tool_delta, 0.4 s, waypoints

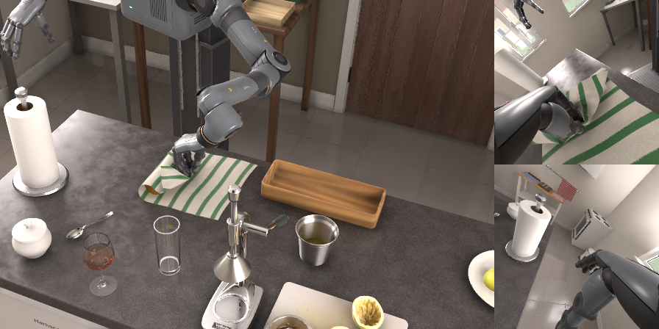R -568 893 1586, 0 100 0, -69 0 -72, 96, tips 17 -13 122, 29 106 123, 6 107 125, -18 107 121. L -115 1112 1337, 0 100 0, 92 0 -39, 0, tips 16 -40 125, 24 -52 125, 6 -51 125, -13 -48 121. Camera 1149, 2 63 77, 100 -3 0

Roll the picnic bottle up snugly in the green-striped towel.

R500500500 L501512509500500500530t501520499i502480500m500478499r498472501
